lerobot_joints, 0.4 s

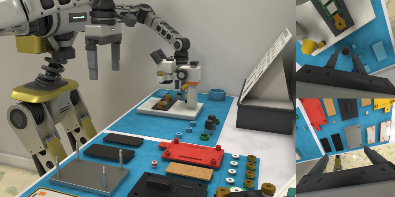R joints 94 68 -77 114 -81 105 -132, 380 -300 1037, 0 0 -100, 0 -100 0, 110. L joints 95 71 -122 98 88 -63 -108, 401 399 815, 0 0 -100, -71 70 0, 43. Torso joints 401. Base. Camera 774 -1021 1211, -34 89 -30, 93 36 1
{"right_j1.pos": 93.9, "right_j2.pos": 68.1, "right_j3.pos": -76.5, "right_j4.pos": 114.3, "right_j5.pos": -81.4, "right_j6.pos": 105.0, "right_j7.pos": -132.5, "right_grip.pos": 100, "left_j1.pos": 95.1, "left_j2.pos": 71.0, "left_j3.pos": -121.7, "left_j4.pos": 97.8, "left_j5.pos": 88.2, "left_j6.pos": -63.3, "left_j7.pos": -107.7, "left_grip.pos": 39, "t1.pos": 401.0, "forward.pos": 0.0, "left.pos": 0.0, "turn_left.pos": 0.0}

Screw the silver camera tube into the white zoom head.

{"right_j1.pos": 94.0, "right_j2.pos": 68.1, "right_j3.pos": -76.5, "right_j4.pos": 114.3, "right_j5.pos": -81.3, "right_j6.pos": 105.0, "right_j7.pos": -132.5, "right_grip.pos": 100, "left_j1.pos": 91.0, "left_j2.pos": 68.8, "left_j3.pos": -122.2, "left_j4.pos": 95.7, "left_j5.pos": 86.5, "left_j6.pos": -59.0, "left_j7.pos": -106.6, "left_grip.pos": 40, "t1.pos": 401.0, "forward.pos": 0.2, "left.pos": 0.0, "turn_left.pos": 0.0}
